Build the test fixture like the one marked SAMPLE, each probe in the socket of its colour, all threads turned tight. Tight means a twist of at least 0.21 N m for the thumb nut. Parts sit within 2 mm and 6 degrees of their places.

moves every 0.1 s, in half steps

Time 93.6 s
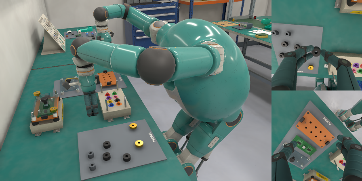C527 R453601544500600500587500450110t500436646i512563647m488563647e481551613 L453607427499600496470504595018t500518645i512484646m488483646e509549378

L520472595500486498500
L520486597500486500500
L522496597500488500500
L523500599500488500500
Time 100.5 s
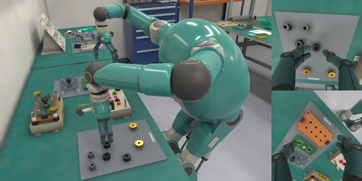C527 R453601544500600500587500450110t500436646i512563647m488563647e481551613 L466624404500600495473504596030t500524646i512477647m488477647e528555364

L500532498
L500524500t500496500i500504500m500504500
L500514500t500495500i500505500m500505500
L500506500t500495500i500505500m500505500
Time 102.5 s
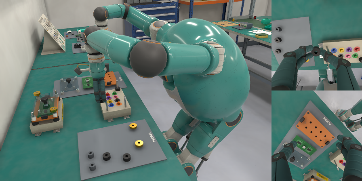C527 R453601544500600500587500450110t500436646i512563647m488563647e481551613 L460603443499600495488505599018t500518645i512483647m488483647e505546382

L483500603502512500500
L481500603502512500500
L481500603500512500500
L481500605500512500500
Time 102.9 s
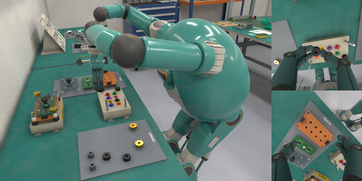C527 R453601544500600500587500450110t500436646i512563647m488563647e481551613 L456603466499600495497505600018t500518645i512483647m488483647e492546399

L481500605502514500500e458496590
L481502603502514502500
L483506599500514502500
L486512581
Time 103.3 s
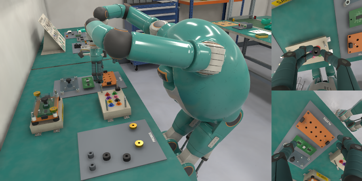C527 R453601544500600500587500450110t500436646i512563647m488563647e481551613 L452604488498600495507505600018t500518645i512483647m488483647e484547419

L490518554
L495512526
L498504506
hold
hold
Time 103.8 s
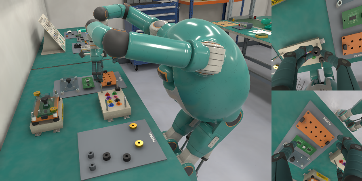C527 R453601544500600500587500450110t500436646i512563647m488563647e481551613 L451606493498600495507505600018t500518645i512483647m488483647e482548426

L500504500
L500508500
L500510500
L500510500
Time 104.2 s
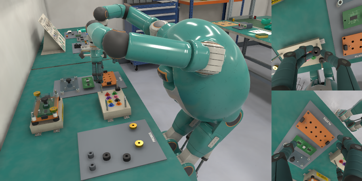C527 R453601544500600500587500450110t500436646i512563647m488563647e481551613 L451608493498600495507505600018t500518645i512483647m488483647e482549426

L500508500
L500508500
hold
hold
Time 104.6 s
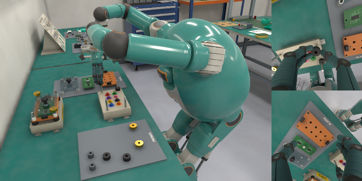C527 R453601544500600500587500450110t500436646i512563647m488563647e481551613 L451609493498600495507505600018t500518645i512483647m488483647e482550426

hold
L500514500
L500532500500502498500
L500548500
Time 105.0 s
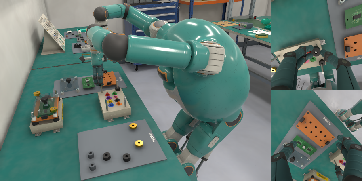C527 R453601544500600500587500450110t500436646i512563647m488563647e481551613 L451613493499600495508505600018t500518645i512483647m488483647e481552426

L500552500t500495499i500505499m500505499
L502540500t500498500i500502500m500502500
L502524500t500501500i500499500m500499500
L500510500t500502500i500498500m500498500
